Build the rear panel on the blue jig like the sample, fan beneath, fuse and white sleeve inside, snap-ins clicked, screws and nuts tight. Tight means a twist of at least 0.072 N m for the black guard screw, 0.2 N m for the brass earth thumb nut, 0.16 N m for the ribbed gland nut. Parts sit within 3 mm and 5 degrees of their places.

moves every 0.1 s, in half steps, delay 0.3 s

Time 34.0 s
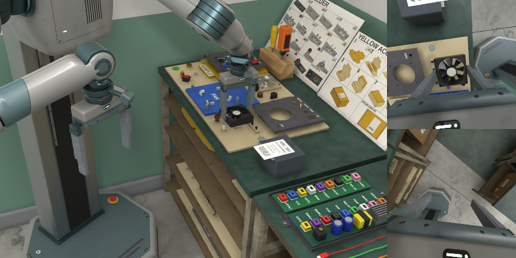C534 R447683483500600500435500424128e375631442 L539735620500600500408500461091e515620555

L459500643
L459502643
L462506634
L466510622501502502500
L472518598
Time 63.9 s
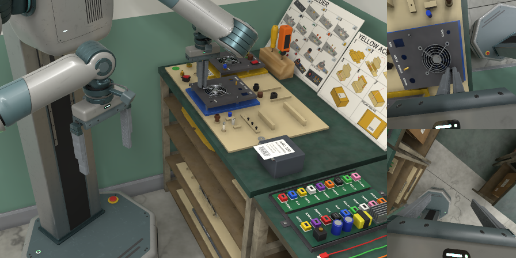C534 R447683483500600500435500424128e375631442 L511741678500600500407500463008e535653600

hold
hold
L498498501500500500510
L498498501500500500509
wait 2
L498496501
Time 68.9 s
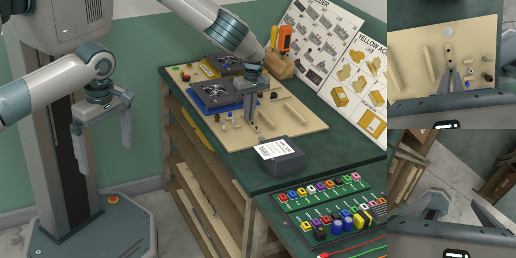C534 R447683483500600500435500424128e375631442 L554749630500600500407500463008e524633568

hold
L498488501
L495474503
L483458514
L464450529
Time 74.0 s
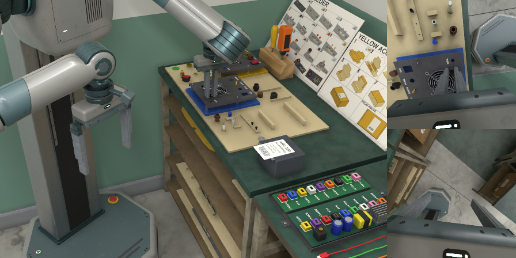C534 R447683483500600500435500424128e375631442 L519741659500600500407500463017e527647579

L507478493500500500504
L527472475
L551480451
L578498426
L599516407
L609526398
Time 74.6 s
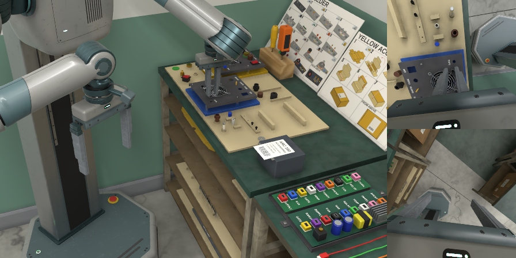C534 R447683484500600500435500424128e375631442 L523737655500600500407500463021e527641576

L609526398
L601526406
L591522417
L572518432
L555512449
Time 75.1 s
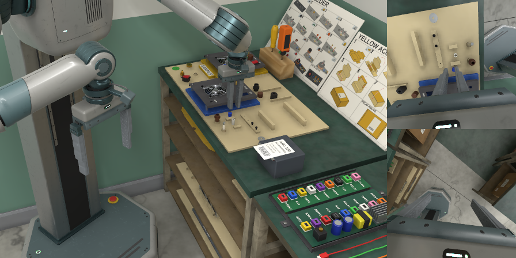C534 R447683483500600500435500424128e375631442 L545742634499600500407500463021e523630566

L535508467
L520504484499500498500
L508502494
hold
hold
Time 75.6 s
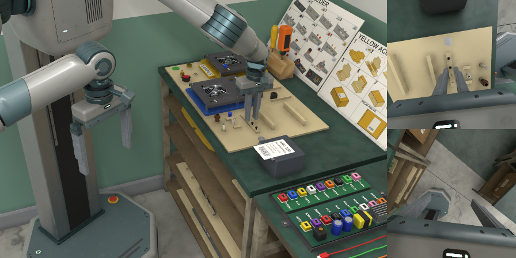C534 R447683483500600500435500424128e375631442 L557745623500600501407500463021e522628564

L500508500
L501514502
L501520502
L499518503
hold
hold
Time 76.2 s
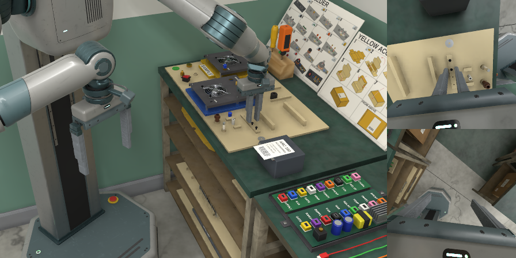C534 R447683483500600500435500424128e375631442 L557747623500600500407500463021e522630564

hold
L499500503500500500486
hold
hold
hold
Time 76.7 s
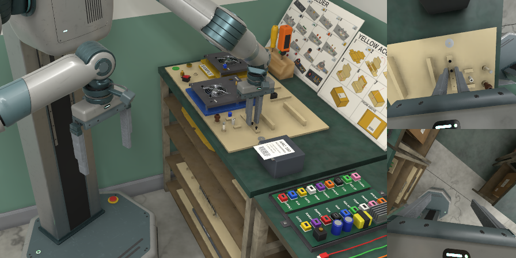C534 R447683483500600500435500424128e375631442 L557749623500600500407500463021e522631565

hold
L498498501500500500497
L498498501500500500505
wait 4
L501488502
L499474506
L490458521
L480450545
L463456581
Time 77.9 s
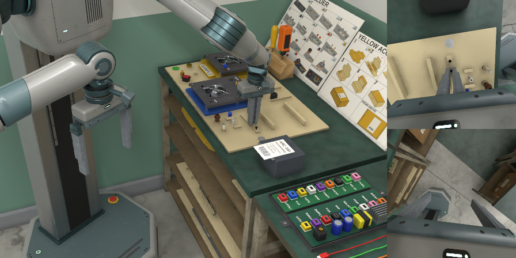C534 R447683483500600500435500424128e375631442 L558747623500600500407500463008e522630564

L450466613
L441474631
L440476637e552526574
L442478628
L447480618
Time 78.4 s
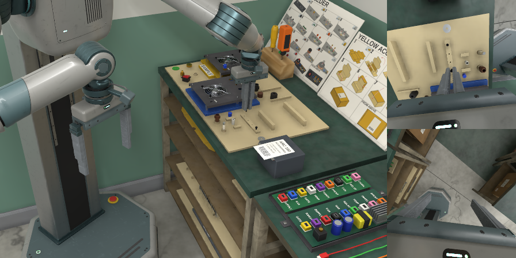C534 R447683483500600500435500424128e375631442 L550739640500600500407500463008e527629570

L454490596
L465498574
L478508546
L488512525
hold
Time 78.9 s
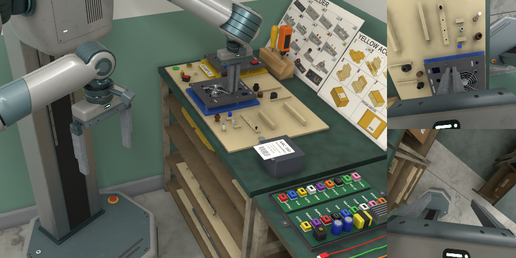C534 R447683484500600500435500424128e375631442 L539736663500600500407500463008e536636586

hold
hold
hold
hold
L500500500
hold
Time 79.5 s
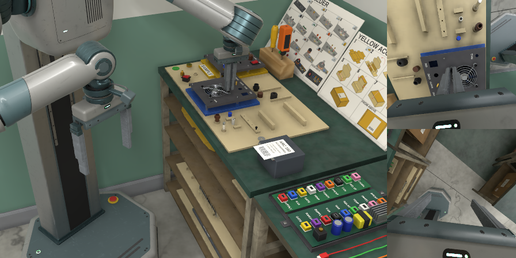C534 R447683484500600500435500424128e375631442 L538737666500600500407500463008e537638588

hold
L499502498
L499504498
L497506499
L498506501
L498506501
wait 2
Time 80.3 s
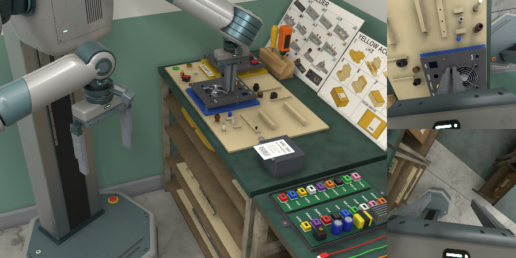C534 R447683483500600500435500424128e375631442 L538739666500600500407500463008e536639588

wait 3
L498500504
L498504504
L499508503
L498508501
L498498501
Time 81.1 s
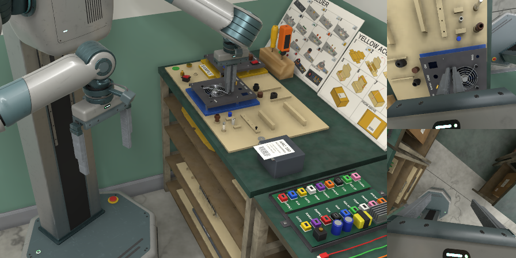C534 R447683483500600500435500424128e375631442 L538739666500600500407500463008e536639589

hold
hold
hold
hold
hold
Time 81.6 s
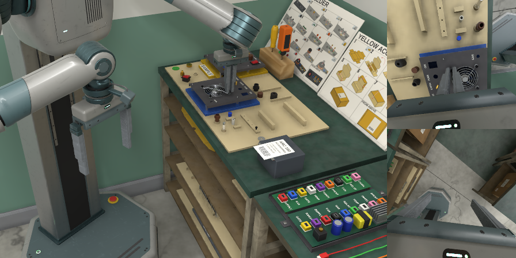C534 R447683483500600500435500424128e375631442 L538740666500600500407500463008e536640589

hold
hold
hold
L498500501
L498502501
L498504501
L498506501
L498498501
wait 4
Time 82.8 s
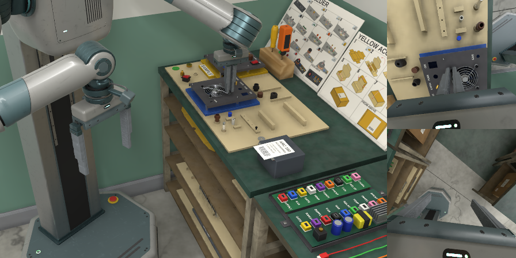C534 R447683483500600500435500424128e375631442 L538740666500600500407500463008e536640589

hold
hold
hold
L497500502
L497502502
L497504502
L498498501
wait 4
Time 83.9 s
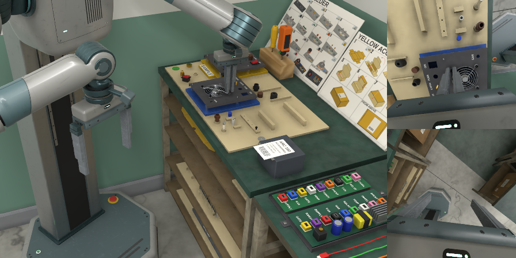C534 R447683483500600500435500424128e375631442 L538740666500600500407500463008e536640589

hold
hold
hold
L497498499
L497500499
L497504499
hold
L498498501
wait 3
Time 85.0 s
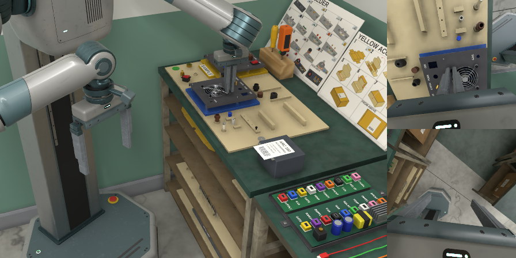C534 R447683483500600500435500424128e375631442 L538740666500600500407500463008e536640588

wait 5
L498500501
L498502501
L497504502
L498506501
L498498501
hold
hold
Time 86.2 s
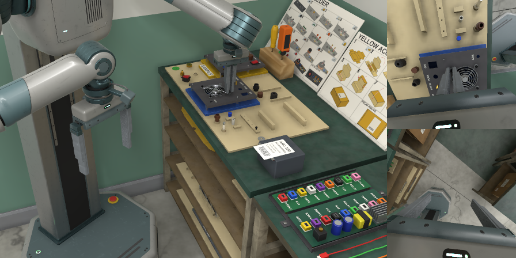C534 R447683483500600500435500424128e375631442 L538740666500600500407500463008e536640589

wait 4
L497498502
hold
L497502502
L496504501
L496506501
L498498501
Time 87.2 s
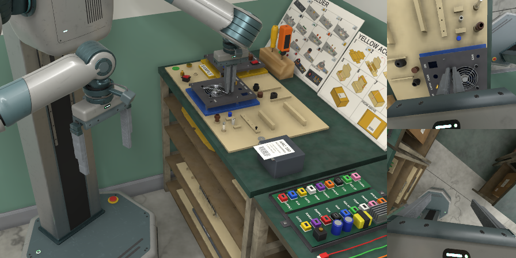C534 R447683483500600500435500424128e375631442 L538740666500600500407500463008e536640589

hold
L498498501
hold
hold
hold
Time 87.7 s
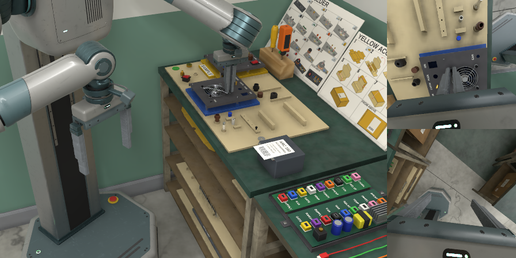C534 R447683483500600500435500424128e375631442 L538740666500600500407500463008e536640589

hold
L497498502
hold
L495500503
L495504503
L497506502
L498498501500500500500
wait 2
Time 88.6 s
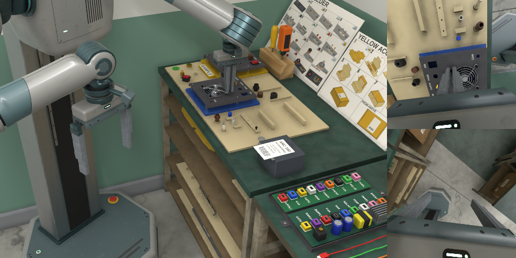C534 R447683483500600500435500424128e375631442 L538740666500600500407500463008e536640589

hold
hold
hold
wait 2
L497498499
L499500498
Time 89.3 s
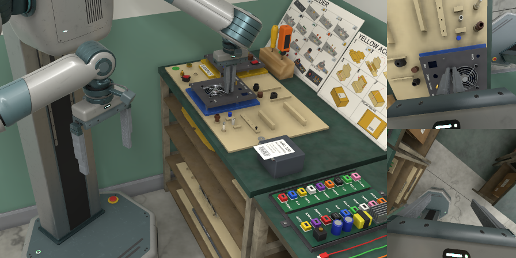C534 R447683483500600500435500424128e375631442 L538740666500600500407500463008e536640589

L499502498
L497504499
L497506499
L498498501
hold
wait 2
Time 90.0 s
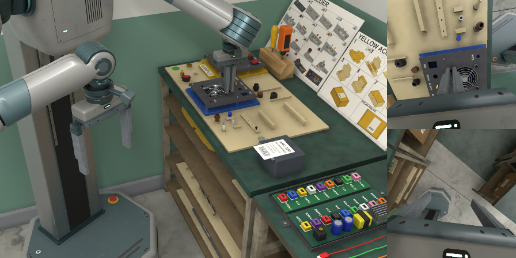C534 R447683483500600500435500424128e375631442 L538740666501600500407501463008e536640588

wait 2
L498492501
L497486499
L497484499
L498488501
hold
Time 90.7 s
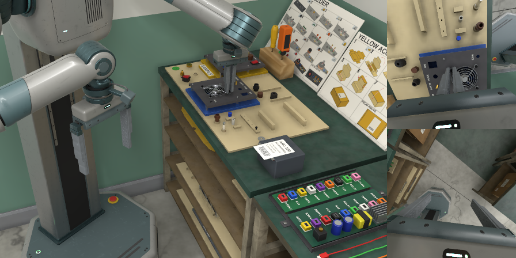C534 R447683483500600500435500424128e375631442 L538739666500600500407500463008e536639588

hold
hold
L500500500
L502500499
hold
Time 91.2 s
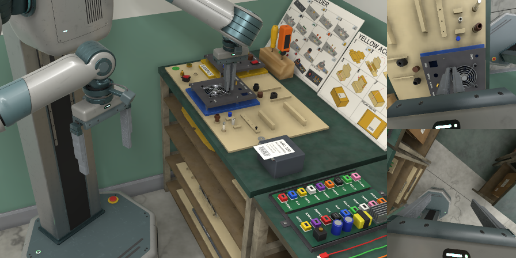C534 R447683483500600500435500424128e375631442 L538737666500600500407500463008e536638588

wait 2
L499502503
L499504503
L499506503
L498506501
hold
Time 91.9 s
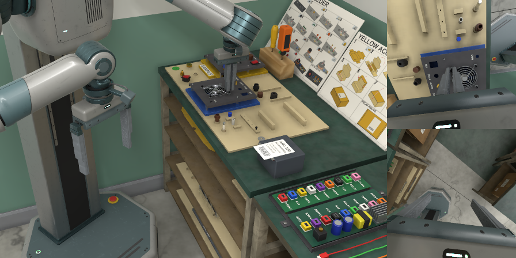C534 R447683483500600500435500424128e375631442 L538738666500600500407500463008e536639588

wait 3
L498500501
L498502501
L498506501
L498498501
hold
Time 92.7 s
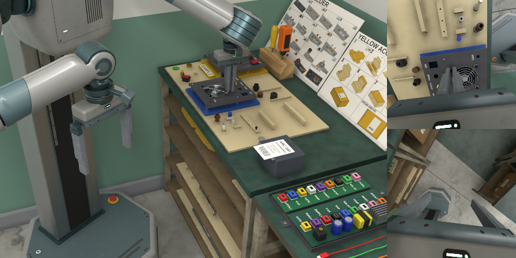C534 R447683483500600500435500424128e375631442 L538739666500600500407500463008e536639588

hold
hold
hold
hold
hold
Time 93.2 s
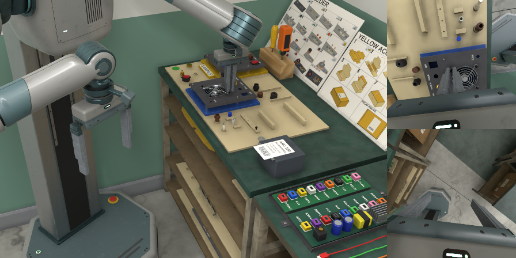C534 R447683483500600500435500424128e375631442 L538739666500600500407500463008e536639588

L498498501
hold
L498500501
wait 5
L498502501
L498504501
L498508501
L498508501
L498498501
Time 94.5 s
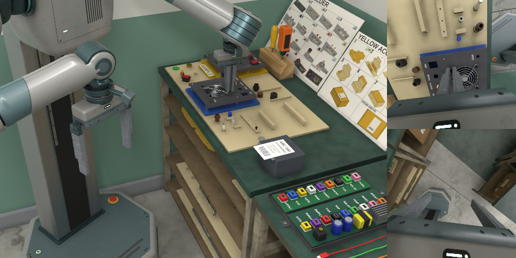C534 R447683483500600500435500424128e375631442 L538739666500600500407500463008e536639588

hold
hold
hold
hold
hold
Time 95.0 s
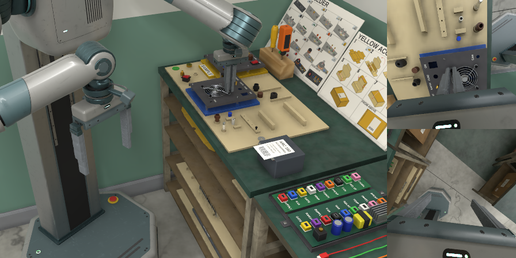C534 R447683483500600500435500424128e375631442 L538739666500600500407500463008e536639588

hold
hold
L501500502
L499504503
L499506503
L498498501
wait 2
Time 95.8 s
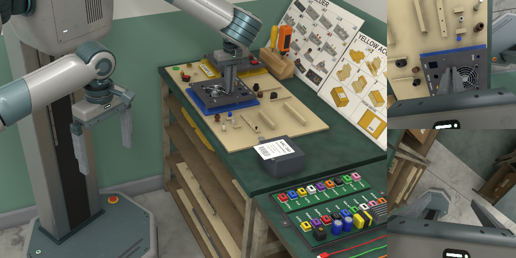C534 R447683483500600500435500424128e375631442 L538739666500600500407500463008e536640589

hold
hold
hold
hold
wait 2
L499502498
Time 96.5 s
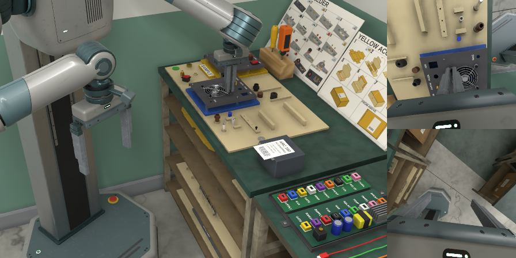C534 R447683483500600500435500424128e375631442 L538739666500600500407500463008e536639588

L499506498
L497508499
L498498501
hold
hold
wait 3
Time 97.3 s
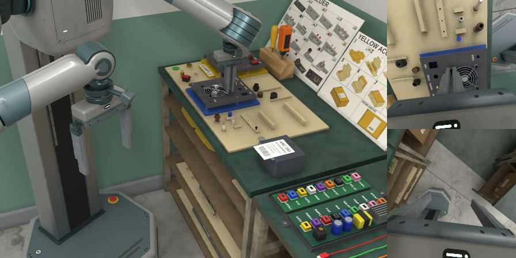C534 R447683483500600500435500424128e375631442 L538739666500600500407500463008e536639588

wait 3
L498504501
L498506501
L498508501
L498498501
hold
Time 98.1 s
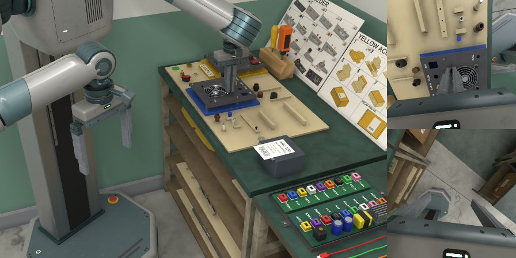C534 R447683483500600500435500424128e375631442 L538739666500600500407500463008e536640588

hold
hold
hold
hold
hold
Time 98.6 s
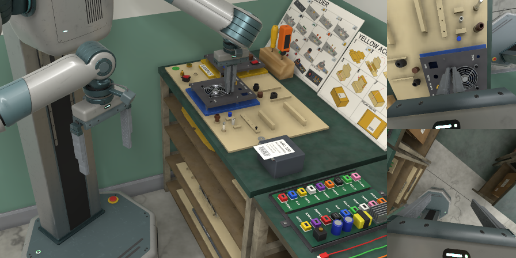C534 R447683483500600500435500424128e375631442 L538739666500600500407500463008e536639588

L497498499
L497500499
L499504498
L499508498
L498498501
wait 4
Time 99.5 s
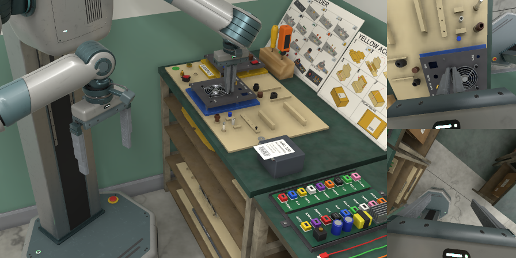C534 R447683483500600500435500424128e375631442 L538739666501600501407501463008e536640588

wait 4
L498500501
L498504501
L498506501
L498498501
hold
hold
hold
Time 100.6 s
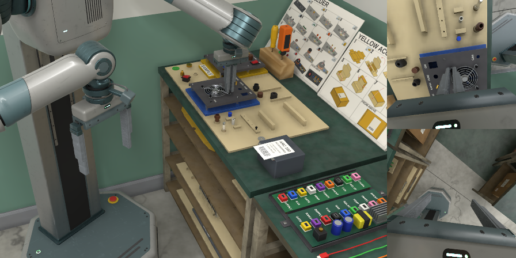C534 R447683483500600500435500424128e375631442 L538739666501600500407501463008e536640588

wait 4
L500498500
L502502499
L502504499
L499508498
L498498501
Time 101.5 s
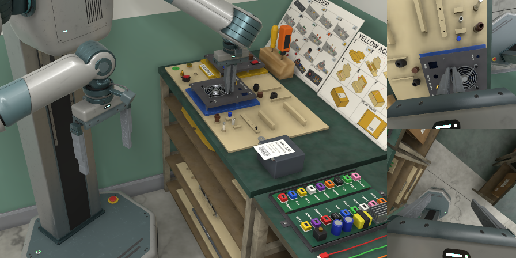C534 R447683483500600500435500424128e375631442 L538739666500600500407500463008e536639588

hold
hold
hold
hold
hold
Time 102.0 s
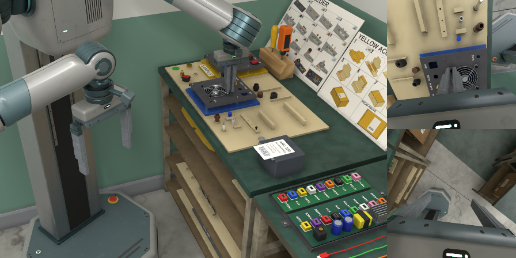C534 R447683483500600500435500424128e375631442 L538739666500600500407500463008e536640588

L499494498
L499488498
L499486498
hold
L498494501
hold
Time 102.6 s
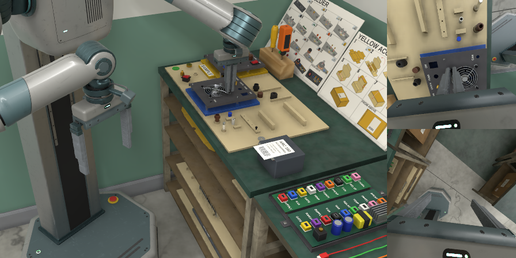C534 R447683484500600500435500424128e375631442 L538738666500600500407500463008e536639588

hold
L498500501498500501500
L499502503
L499504503
L498506504
L498506504
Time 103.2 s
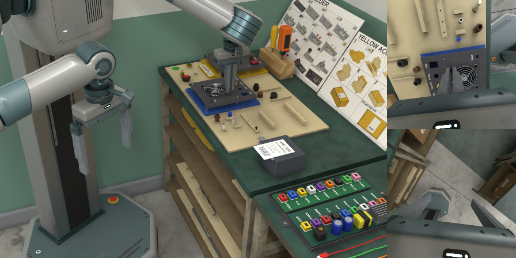C534 R447683483500600500435500424128e375631442 L538738666500600500407500463008e536638588

L498504504
hold
hold
hold
hold
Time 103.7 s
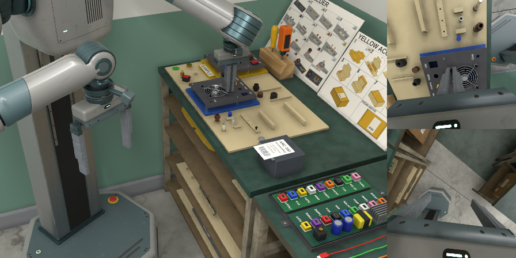C534 R447683483500600500435500424128e375631442 L538739666500600500407500463008e537639589

L499498498
hold
L500500500
hold
hold
L498500504
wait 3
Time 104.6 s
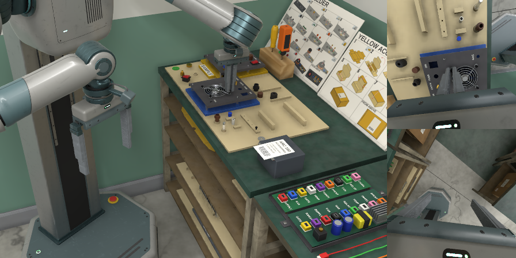C534 R447683483500600500435500424128e375631442 L538739666500600500407500463008e536639589

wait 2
L497498502
L497500502
hold
L498502501
L498502501
hold
L498502501
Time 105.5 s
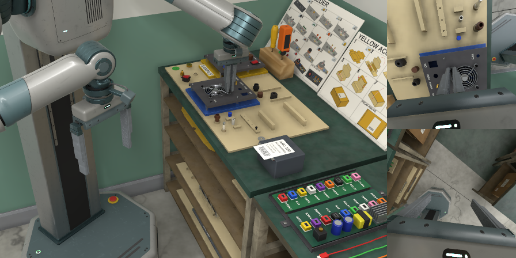C534 R447683483500600500435500424128e375631442 L538739667500600500407500463008e536640589

L498502501
L498502501
hold
L498500501
hold
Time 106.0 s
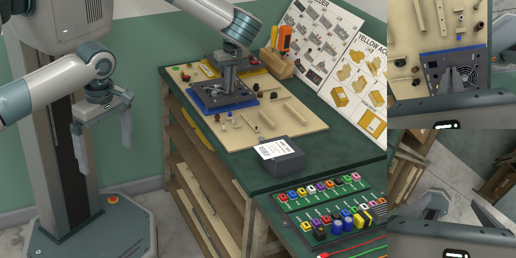C534 R447683483500600500435500424128e375631442 L538740667500600500407500463008e536640589

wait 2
L500500500
L499500498
L499502498
hold
L499502498
hold
L499502498
L500502500
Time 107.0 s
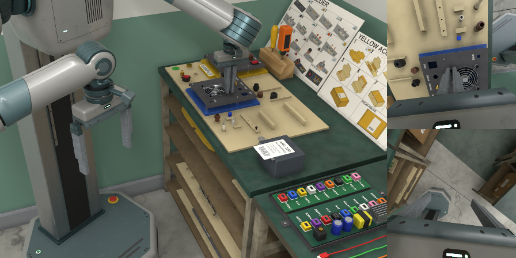C534 R447683484500600500435500424128e375631442 L538741666500600500407500463008e536640589

L498504501
hold
L498498501
hold
hold
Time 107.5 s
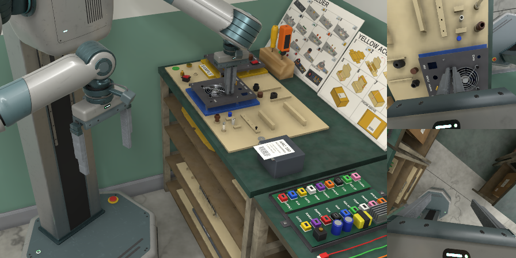C534 R447683483500600500435500424128e375631442 L538741666500600500407500463008e536641589

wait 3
L498498501500500500510
L498498501500500500509
L498496501
L498490501
L501482497500500500504
L508472483
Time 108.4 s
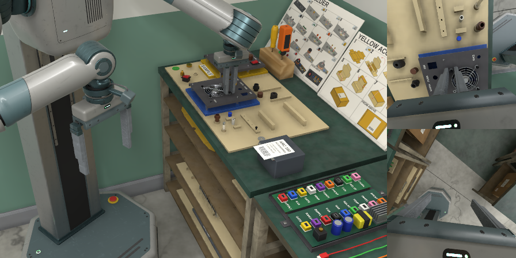C534 R447683483500600500435500424128e375631442 L538741666500600500407500463017e536641589

L516470460
L531484428
L541502403
L548518386
L551522382
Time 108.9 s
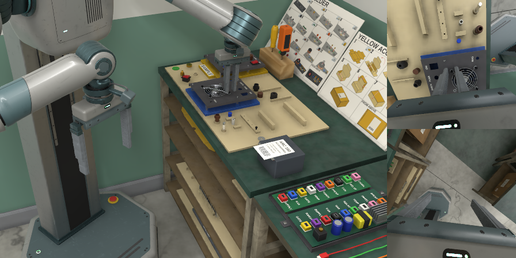C534 R447683484500600500435500424128e375631442 L540737662500600500407500463021e535635584

L551522382
L551522382
L548522388
L545520398
L535516416
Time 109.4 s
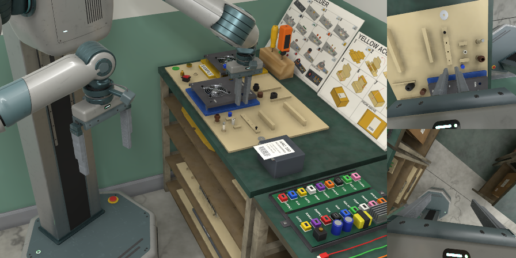C534 R447683483500600500435500424128e375631442 L550741638499600500407499463021e526629568

L529512432499500498500
L519508456
L511504473
L505502489
hold
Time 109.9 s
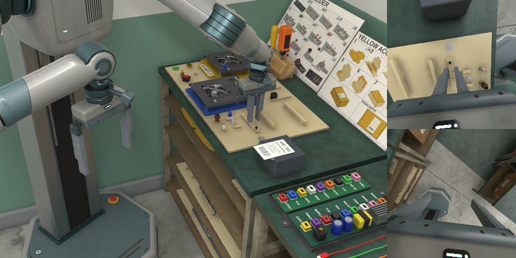C534 R447683483500600500435500424128e375631442 L559745618500600500407500463021e520627562

hold
hold
hold
hold
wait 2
L499506503
